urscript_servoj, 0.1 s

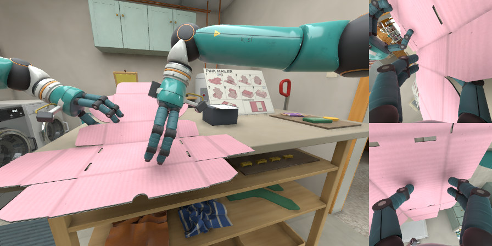R joints 90 46 -60 96 -83 81 66, 468 -16 27, -16 34 -93, -99 -4 16, 69, tips 0 -43 146, 12 43 147, -12 43 147. L joints 83 53 -57 65 -46 69 68, 599 98 56, -6 -84 -54, 57 41 -71, 47, tips 0 33 145, 12 -32 147, -12 -32 146. Torso joints 427. Base. Head -13 15. Camera 193 -20 151, 95 -21 -25, -22 -98 0
servoj([1.5731, 0.8016, -1.0511, 1.6758, -1.4465, 1.4149, 1.1551]) # right
rq_move(116) # right
set_thumb([0.000, -0.043, 0.146]) # right
set_index([0.012, 0.043, 0.147]) # right
set_middle([-0.012, 0.043, 0.147]) # right
servoj([1.4474, 0.9311, -0.9953, 1.1285, -0.8023, 1.2071, 1.1855]) # left
rq_move(159) # left
set_thumb([0.000, 0.033, 0.145]) # left
set_index([0.012, -0.032, 0.147]) # left
set_middle([-0.012, -0.032, 0.146]) # left
set_torso([0.427])
set_base([0.000, 0.000, 0.0000])
set_head([-0.2186, 0.2531])

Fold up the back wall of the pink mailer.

servoj([1.5662, 0.7884, -1.0586, 1.6495, -1.4337, 1.4236, 1.1370]) # right
rq_move(104) # right
set_thumb([0.000, -0.048, 0.146]) # right
servoj([1.4361, 0.9571, -0.9837, 1.1895, -0.8268, 1.1833, 1.1307]) # left
rq_move(189) # left
set_thumb([0.000, 0.027, 0.145]) # left
set_middle([-0.012, -0.032, 0.147]) # left
